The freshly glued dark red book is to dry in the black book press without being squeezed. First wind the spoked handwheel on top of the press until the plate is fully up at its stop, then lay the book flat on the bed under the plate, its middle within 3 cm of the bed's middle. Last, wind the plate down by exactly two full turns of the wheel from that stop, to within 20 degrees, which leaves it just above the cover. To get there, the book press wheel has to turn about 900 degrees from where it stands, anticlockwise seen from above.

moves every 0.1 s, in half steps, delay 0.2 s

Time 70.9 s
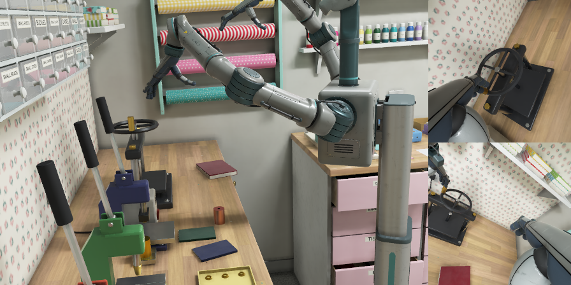C516 R523519696500600501402500519093t515463605i521630599m504632603r487632599l468624576e605529723 L458568636528595487589469466093t514537605i521370599m504368603r487367599l468376576e518554578

L475524516500502498500
L491508504500502500500
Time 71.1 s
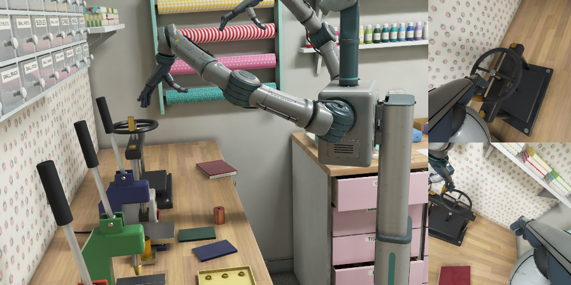C516 R523519696500600501402500519093t515463605i521630599m504632603r487632599l468624576e605529723 L452574641531594484587465464093t514537605i521370599m504368603r487367599l468376576e517556587

L500498498
hold
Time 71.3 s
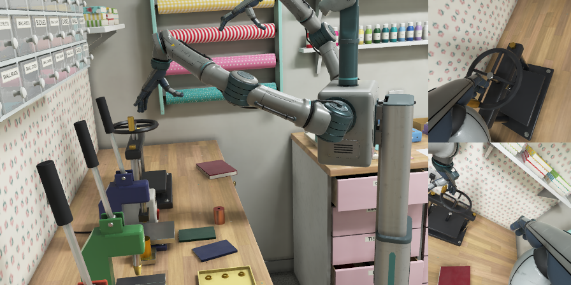C516 R523519696500600501402500519093t515463605i521630599m504632603r487632599l468624576e605529723 L450577642532593484586464464093t514537605i521370599m504368603r487367599l468376576e517556589

hold
hold
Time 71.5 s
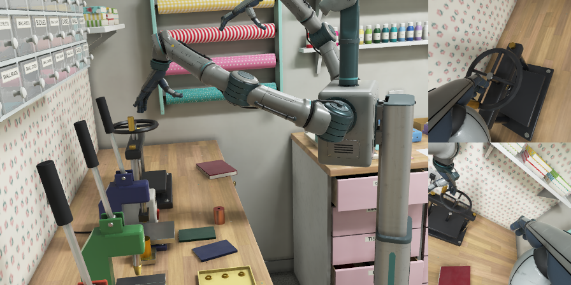C516 R523519695500600501402500519093t515463605i521630599m504632603r487632599l468624576e605529723 L450576642532593484586464463093t514537605i521370599m504368603r487367599l468376576e517556589

L490526509
L483552515
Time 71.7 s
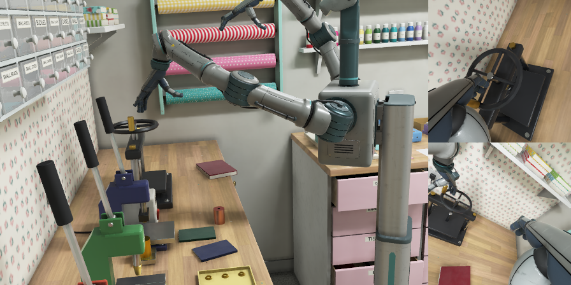C516 R523519695500600501402500519093t515463605i521630599m504632603r487632599l468624576e605529723 L450576642532593484586464463093t514537605i521370599m504368603r487367599l468376576e517556589

L484572512
L491572504e485536473
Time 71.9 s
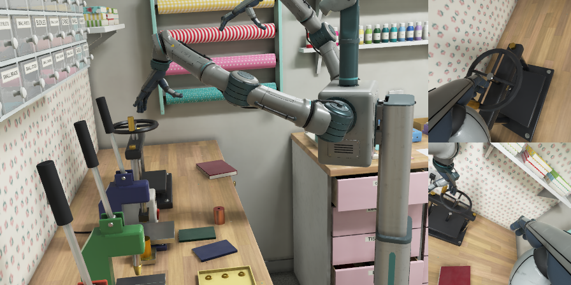C516 R524519696500600501402500519093t515463605i521630599m504632603r487632599l468624576e605529723 L449580643532593484586464463093t514537605i521370599m504368603r487367599l468376576e517558590

L501554504500502500500
L511530512502502500500
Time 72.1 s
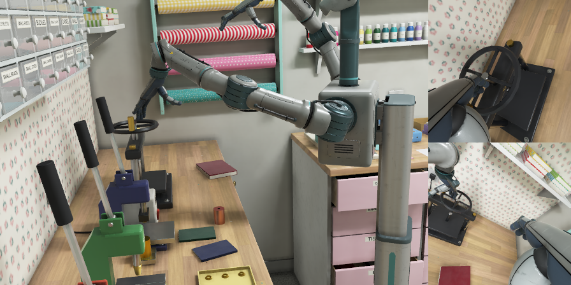C516 R523519696500600501402500519093t515463605i521630599m504632603r487632599l468624576e605529723 L448588644532593484586464463093t514537605i521370599m504368603r487367599l468376576e515562587

L514510540504502501500
L509502562507502504500
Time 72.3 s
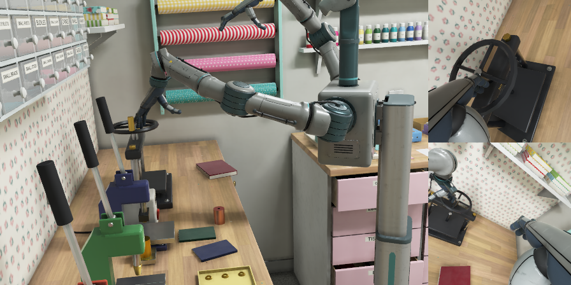C516 R523519695500600501402500519093t515463605i521630599m504632603r487632599l468624576e605529723 L448593645532593484585464462093t514537605i521370599m504368603r487367599l468376576e514564585

L494504574513502509500
L472510569516502513500i504497499
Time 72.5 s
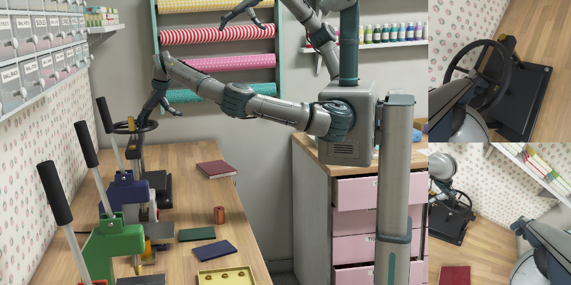C516 R523519695500600501402500519093t515463605i521630599m504632603r487632599l468624576e605529723 L449593648531594485586465462093t514537605i516371600m504368603r487367599l468376576e515564588

L451518551516502517500i505496498
L439520530517500520500i505496498
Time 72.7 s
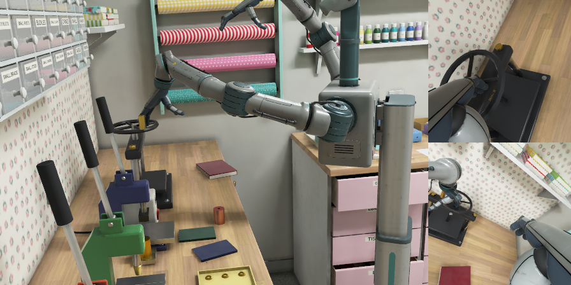C516 R523519695500600501402500519093t515463605i521630599m504632603r487632599l468624576e605529723 L449594654529595489587469461093t514537605i517372600m504368603r487367599l468376576e515564590

L431518505514498521500i501499499
L427516481511496520500i499501500r500489492
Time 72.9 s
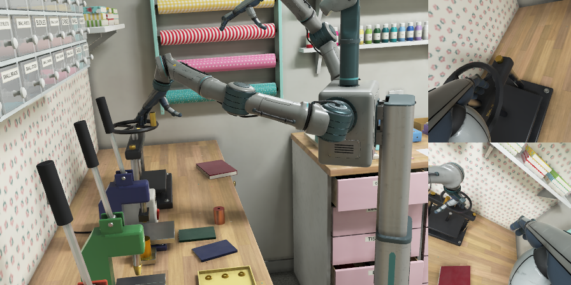C516 R524519696500600501402499519093t515463605i521630599m504632603r487632599l468624576e605529723 L444595661524597494588476459093t514537605i521370599m503370604r487373604l468376576e515565595

L434514457506494515500r497487490e492518483
L447510437500494510500r496489492
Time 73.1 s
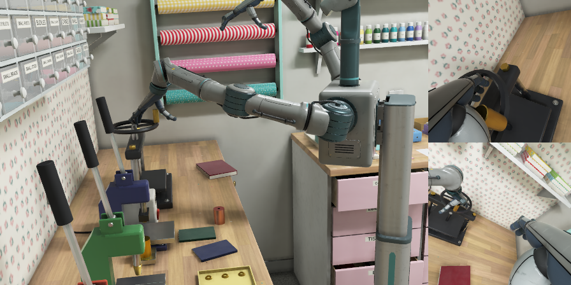C516 R524519696499600501402499519093t515463605i521630599m504632603r487632599l468624576e605529723 L438597662516599500590485458093t514537605i523368599m504368603r491378607l468376576e515567596

L472502422494494501500r496490491
L499494420490496494500r495493494
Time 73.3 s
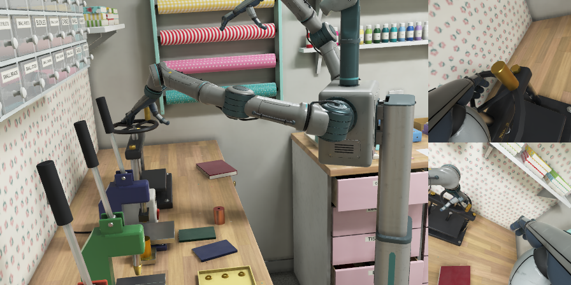C516 R524519696500600500402500519093t515463605i521630599m504632603r487632599l468624576e605529723 L430599658510599502591492459093t514537605i521370599m505367603r493370601l468376576e514569593

L523488426487496489500r495497497
L541484442485498483500r494501501
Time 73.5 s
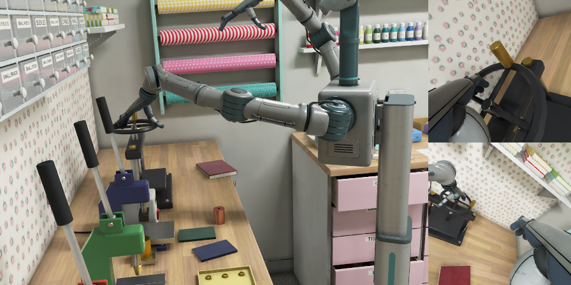C516 R523519696500600500402500519093t515463605i521630599m504632603r487632599l468624576e605529723 L428599650510600500591491460093t514537605i521370599m505367603r492363595l468376576e513568588

L554482462485498479500r494502502
L563480480485498479500m498504502r499505504e503488487
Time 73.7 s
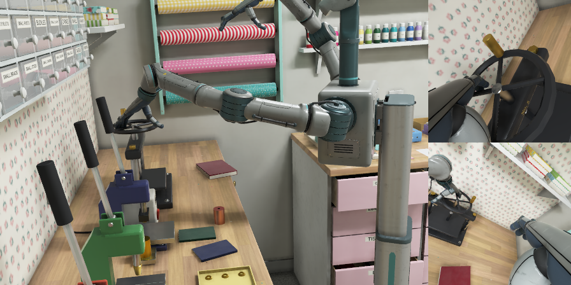C516 R523519696500600501402500519093t515463605i521630599m504632603r487632599l468624576e605529723 L430598645513599496591487461093t514537605i521370599m506366602r490361593l468376576e513568585

L569480503487502481500i500505505m498503502r501505505e502490500
L568480524492504483500i500509508r503504504e501488512
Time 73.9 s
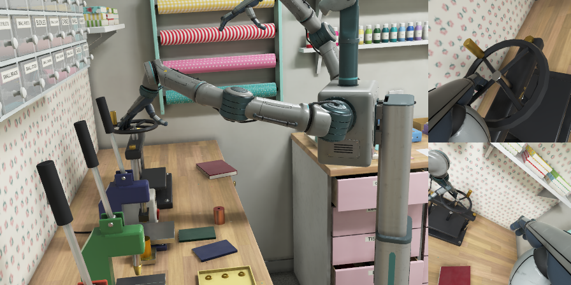C516 R523519696500600500402500519093t515463605i521630599m504632603r487632599l468624576e605529723 L437596640522597490590476463093t514537605i521364593m505366602r485363595l468376576e514565582

L558484550497504488500i503511511m500499500
L542494568502506493500i504512511
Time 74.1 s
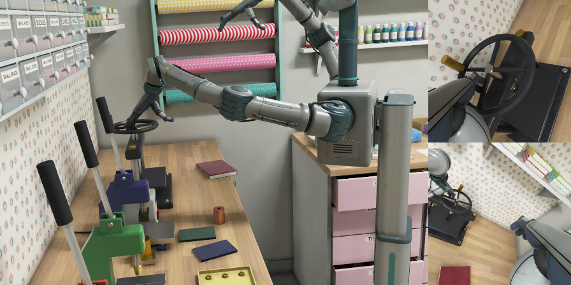C516 R522519696500600500402500519093t515463605i521630599m504632603r487632599l468624576e605529723 L442595640527595486588470463093t514537605i519362591m504368603r486365597l468376576e514565582

L515504577508508500500i506511510
R498506507t500505503i500495505m500495505r500495505l501496505 L490510575512506507500i506507505
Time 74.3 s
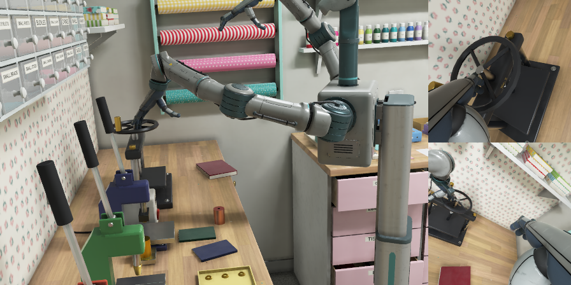C516 R523519695500600501402500519093t515463605i521630599m504632603r487632599l468624576e605529723 L448593646530594486587466464093t514537605i514367596m502369604r487367599l468376576e515563586

R489524507500496500500 L464516561514502513500i506501501
R485548506500492500500t500505503m500495504 L449518544516502517500i506498499
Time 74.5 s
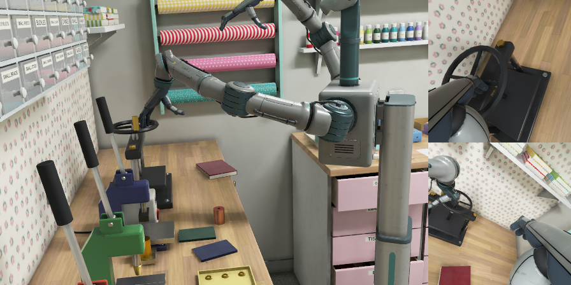C516 R524519695500600501402499519093t515463605i521630599m504632603r487632599l468624576e605529723 L449593654529595488587469461093t514537605i517376604m503368603r488367599l468376576e515564591

R478578512502490500500i500499500m500499500r500497503l501498503 L435520522515500519500i502494496m502496497
R471602517501488498500t500507504i500497502m500497501e498552550 L429520503513498519500i499494495m502497497
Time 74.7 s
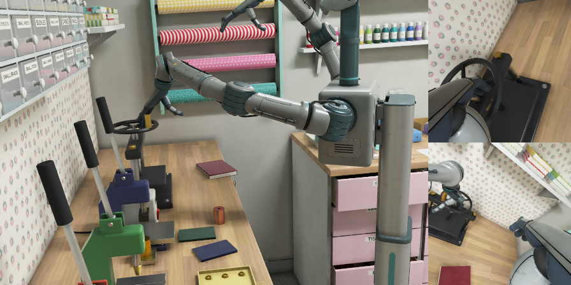C516 R523522696499600501401499517093t515468608i521626603m504628607r487628603l469621581e605531726 L445595660524597493588475460093t514536605i521376604m503371605r487372603l468376576e515565594

R466608519501488498500t500502502i500499501m500499501e496558549 L427518479509496518500i498495496m501499498r498488491
R467606515500488500500t500506504i500497503m500498502e498556544 L433514455506494515500m500501500r496487490
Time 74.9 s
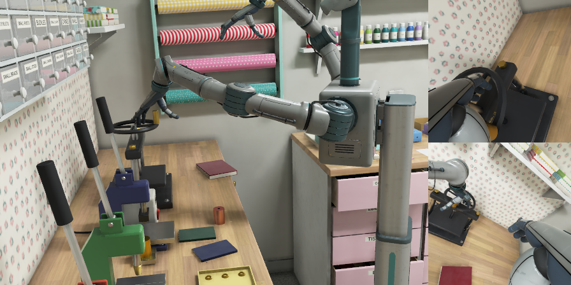C516 R522528696499600502401499514093t515469609i521626603m504627607r487627604l469620582e606534728 L441596662519598498589481459093t514537605i523374603m504369604r489377606l468376576e515566596

R471600507502488500500t500497498i500499501e501550537 L454508431500494508500m499501501r496489491
R475598506502486500500e499548531 L478500419494494501500r495491492e492506451
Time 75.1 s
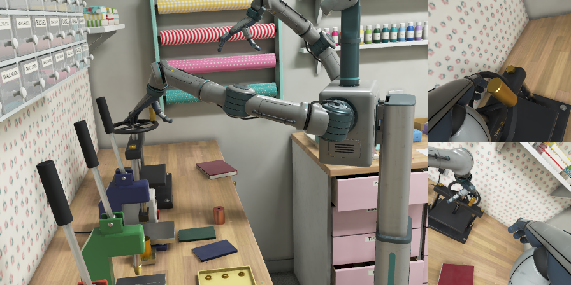C516 R518540699500600502400500510093t515472611i521624604m504626608r487626605l470619583e605540734 L434598662513599501590489459093t514536605i522370599m505367602r493374604l468376576e515567596

R475596508502486500500e499548527 L505492420490496494500
R475600515502488500500e498550525 L526488430486496487500r494498499
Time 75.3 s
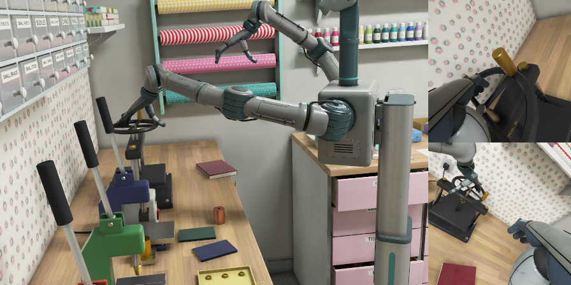C516 R515551701500600502400500505093t515473612i521623605m504625609r487626606l470619583e605546738 L428599656510600502591492460093t514537605i522370599m505368602r492367598l468376576e514568593

R475602515500488498500 L542484446483498482500r494500501
R476602512500486498500 L556482461483498480500r495503503
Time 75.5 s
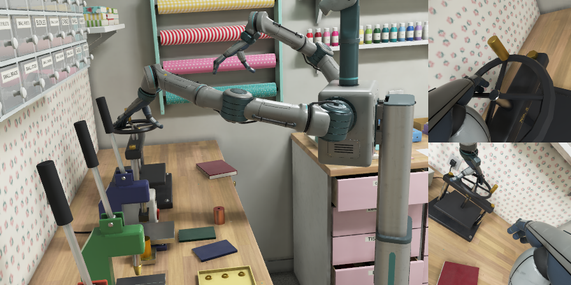C516 R512564702500600503400500498093t515470609i521623605m504625609r487626606l470619583e605554742 L429598646512599498591488461093t514537605i522370599m505367602r490361593l468376576e513568585

R478600512502486500500 L568480483485500479500m497503502r500505505
R480598511502488501500e498544515 L571480505489502480500i499506505m498503502r502505505
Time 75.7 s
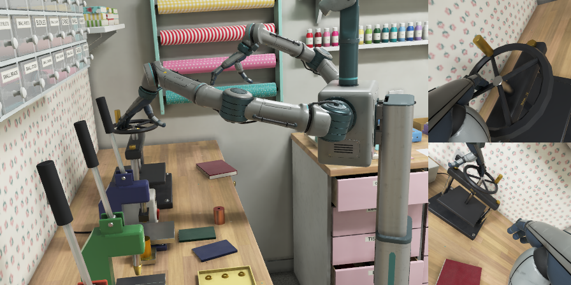C516 R509573703501600503400501495093t515470609i521623605m504625609r487626606l470619583e605556743 L433597642517598493590482461093t514537605i522368597m506365601r487362594l468376576e513567583

R481598513502488501500e493544512 L567480531494504483500i500509509
R479600515502488500500e492544510 L557486554497504488500i503511511m501500500
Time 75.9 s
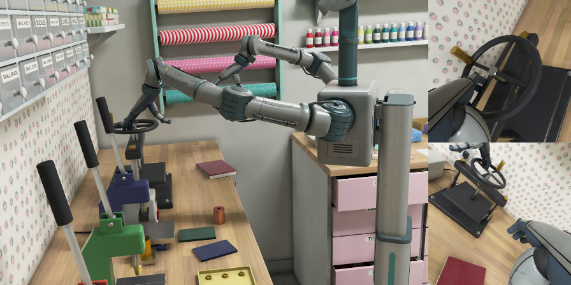C516 R506586705501600504401502488093t515470609i521623605m504625609r487626606l470619583e604563746 L440595640525596487589471463093t514537605i520362591m504368603r485365597l468376576e514564582

R477602516502488500500 L534498570503506495500i504512511r501501500
R476600518500486500500 L511508578508508500500i509512511
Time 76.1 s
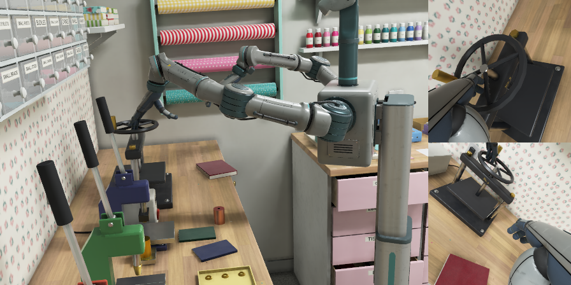C516 R503597706501600505401502484093t515470609i521623605m504625609r487626606l470619583e603567747 L447593643530594486587467464093t514537605i515363592m503369603r487367599l468376576e515563584

R473602517500486500500 L485518572512506505500i509512509m502499499
R473604517500488500500 L463524559513504511500i507509507
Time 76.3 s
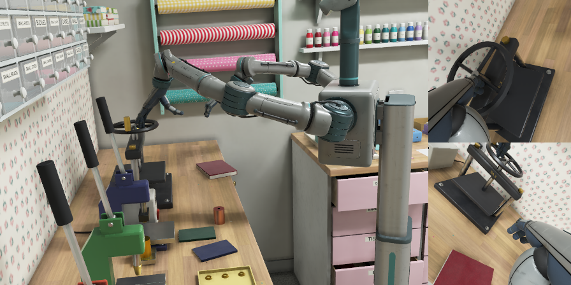C516 R501608707501600506402502479093t515470609i521623605m504625609r487626606l470619583e602571747 L449592651529595488587468462093t514537605i516367597m503369603r488367599l468376576e515563588

R473602515502488500500e481540499 L449528542514504515500i507508507m503496498e497524536
R471606517502488500500 L436534524514502515500i504504503m503494497e497528530
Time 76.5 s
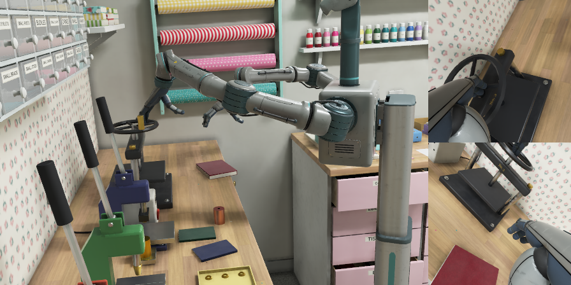C516 R498618709501600506403502474093t515470609i521623605m504625609r487626606l470619583e601574747 L447593657525597492588474461093t514536605i519371599m501373605r487368600l468376576e515563592

R467608518502488500500 L433536502511500512500i500495497r503491494e495524514
R465610517501488498500 L436532481506498509500i498493495m500499500r500487492
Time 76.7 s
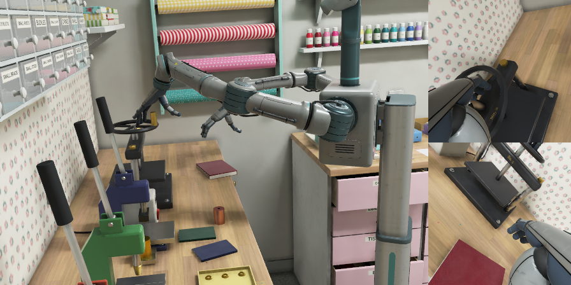C516 R497626710501600507404503471093t515470609i521623605m504625609r487626606l470619583e599577747 L443594660519598497590481460093t514536605i523377604m504370604r485375604l468376576e515565593

R474584511500490500500 L453516468504498507500i497494495m499501500r497488492
R486552503500492502500 L475506465503496505500i498497497r497491493
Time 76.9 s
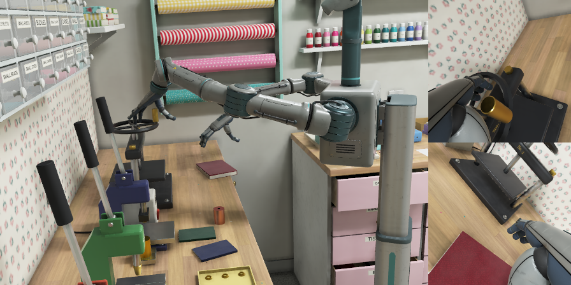C516 R493641713501600507406503465093t515470609i521623605m504625609r487626606l470619583e595583746 L435598662512599502590489459093t514536605i524374603m505367602r492374603l468376576e514568594

R498522500 L492498475r496494494
R500508500 L495498489m499501501
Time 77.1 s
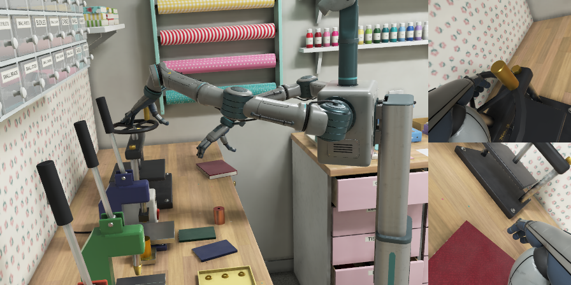C516 R490648714501600507407504463093t515470609i521623605m504625609r487626606l470619583e594584746 L431599660510599503591491459093t514536605i522371600m505367602r492368600l468376576e514568593

R498502500500500500500 L495500497r495498498
Lr495499500
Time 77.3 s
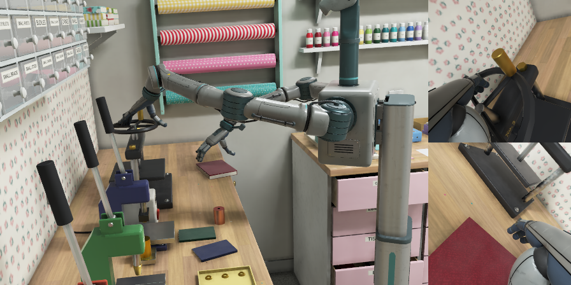C516 R490651713500600508408503461093t515470609i521623605m504625609r487626606l470619583e593585745 L430599658509600504591493460093t514537605i521370599m504368602r491364596l468376576e514568592

Lr494501501
Lr494502502
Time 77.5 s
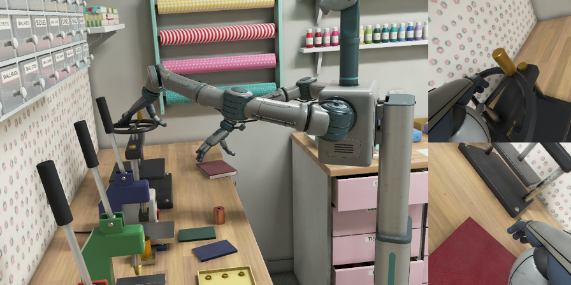C516 R490651714500600508408503461093t515470609i521623605m504625609r487626606l470619583e593586745 L430599658509599504591493460093t514536605i521370599m504368603r490363595l468376576e514568592

hold
Lr494503503
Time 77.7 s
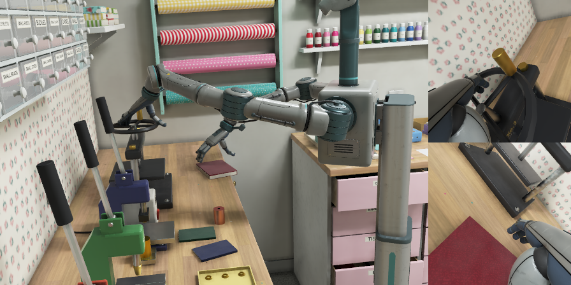C516 R490651714500600508408503461093t515470609i521623605m504625609r487626606l470619583e593586745 L430599658509600504591493460093t514537605i521370599m504368603r489363596l468376576e514568592

Lr495503503
Lr495504504
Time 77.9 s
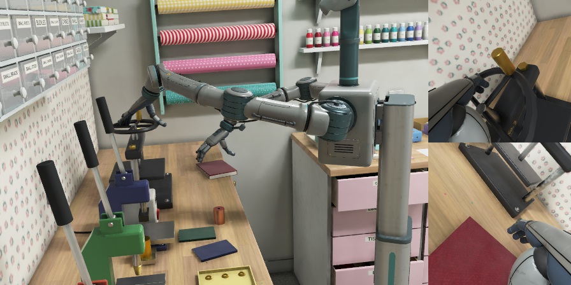C516 R490651714500600508408503461093t515470609i521623605m504625609r487626606l470619583e593586745 L430599658509600504591493460093t514537605i521370599m504368603r488364596l468376576e514568592

L498502492r496504504
L495502489r497505504
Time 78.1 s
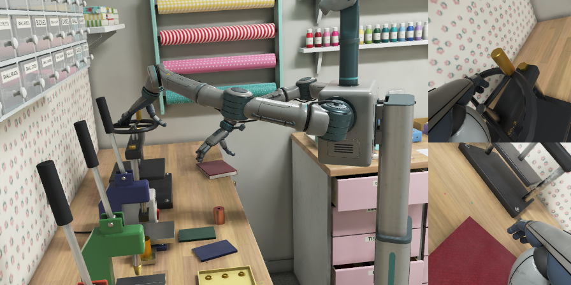C516 R490651714500600508408503461093t515470609i521623605m504625609r487626606l470619583e593585745 L430599658509600504591493460093t514536605i521370599m504368603r487365597l468376576e514568592

L492502485r497505504
L492504483r497505504
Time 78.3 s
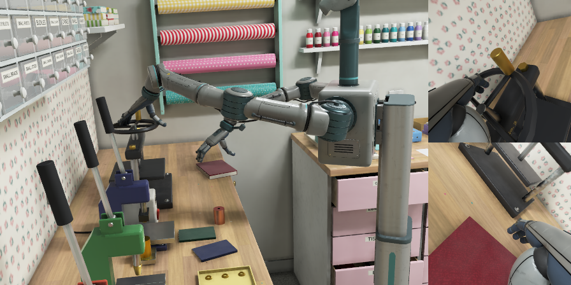C516 R490651714500600508408503461093t515470609i521623605m504625609r487626606l470619583e593585745 L430599657509600504591493459093t514536605i521370599m504368603r487365597l468376576e514568592

L494504483
L494504483
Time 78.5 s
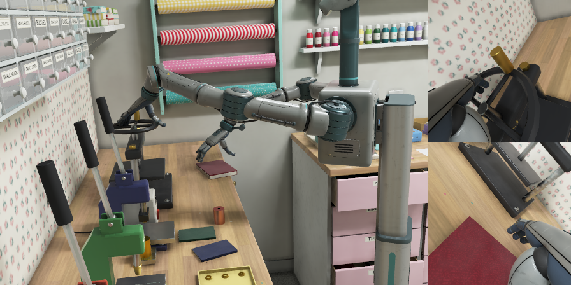C516 R490651714500600508408503461093t515470609i521623605m504625609r487626606l470619583e593585745 L429599656509600504591493459093t514537605i521370599m504368603r487367599l468376576e514568591

L494504483
L493504481
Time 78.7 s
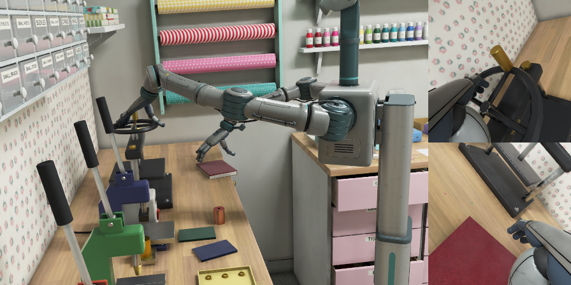C516 R490651714500600508408503461093t515470609i521623605m504625609r487626606l470619583e593585745 L429598656509600504591494459093t514537605i521370599m504368603r488367599l468376576e514568591

L494504477r494504503
L496504474
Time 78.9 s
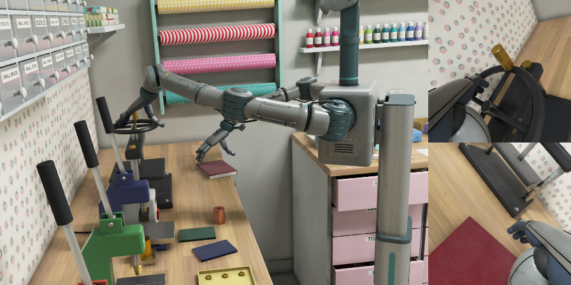C516 R490651714500600508408503461093t515470609i521623605m504625609r487626606l470619583e593585745 L428598655509600504591494459093t514537605i521370599m504368603r490367599l468376576e514568590

L496504474r492504504
L495504470
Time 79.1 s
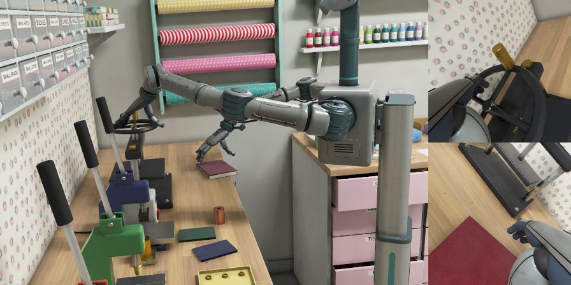C516 R490651714500600508408503461093t515470609i521623605m504625609r487626606l470619583e593585745 L428599654509600504590494458093t514537605i521370599m504368603r492367598l468376576e513568589

L499500496500500500500m499500500
Lr489507506
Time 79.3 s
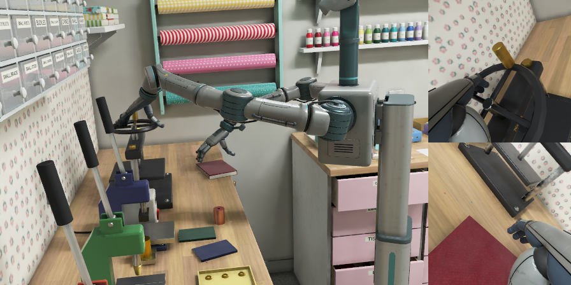C516 R490651714500600508408503461093t515470609i521623605m504625609r487626606l470619583e593585745 L428599654509600504590494457093t514536605i521370599m505368603r493366597l468376576e513568588

Lr489507506
Lr490506505
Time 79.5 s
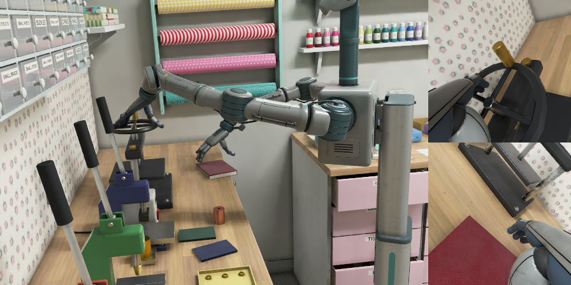C516 R490651714500600508408503461093t515470609i521623605m504625609r487626606l470619583e593585745 L429598654508600503589494455093t514536605i521370599m505368603r489367599l468376576e513568589

Lr490507505
L498502490
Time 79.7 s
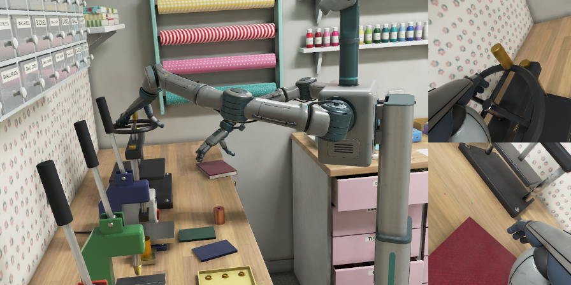C516 R490651714500600508408503461093t515470609i521623605m504625609r487626606l470619583e593585745 L429598654508600503589494455093t514537605i521370599m504368603r489367599l468376576e513568589

R501504496
R502522493
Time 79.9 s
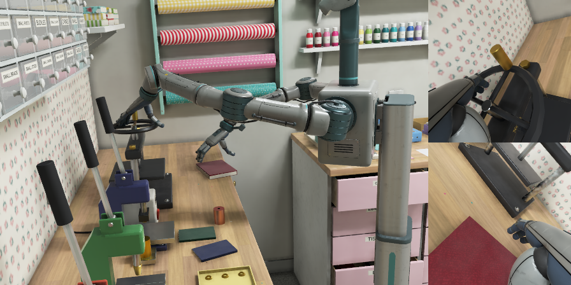C516 R490651714500600508408503461093t515470609i521623605m504625609r487626606l470619583e593585745 L429598655508600503589494455093t514537605i521370599m504368603r487367599l468376576e513568589

R504538493
R503542497
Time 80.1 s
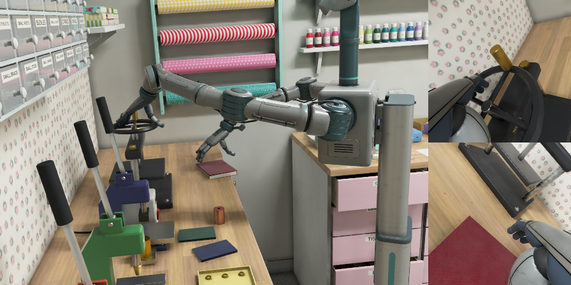C516 R490652714500600508408503461093t515470609i521623605m504625609r487626606l470619583e593586745 L429598655508600503589494455093t514537605i521370599m504368603r487367599l468376576e513568589

R501534498
R500518498
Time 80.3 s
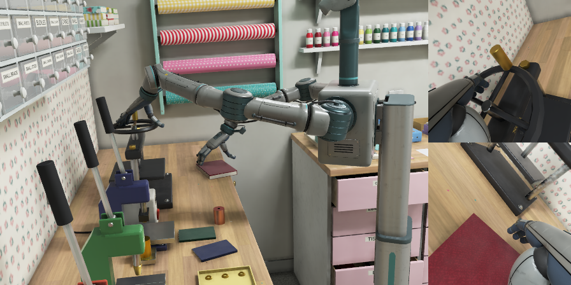C516 R490657713500600508408503461093t515470609i521623605m504625609r487626606l470619583e592587745 L429598655508600503589494455093t514537605i521370599m504368603r487367599l468376576e513568589

hold
hold
